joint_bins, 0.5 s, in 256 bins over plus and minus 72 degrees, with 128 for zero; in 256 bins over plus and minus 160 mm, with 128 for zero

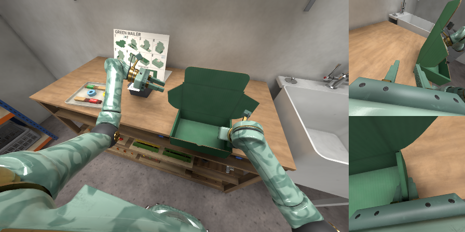R joints 35 20 -41 119 53 -124 87, 504 -130 827, 53 -1 -85, 3 -100 3, 9. L joints 50 14 12 78 120 -130 -13, 601 216 958, 22 -88 -42, -96 -27 6, 40. Torso joints 266. Base. Head 17 50. Camera 170 22 1296, 61 19 -77, 29 -96 0

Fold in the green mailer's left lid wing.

128 128 128 128 128 128 128 11 124 124 127 136 124 131 127 92 128 128 128 128 128 128
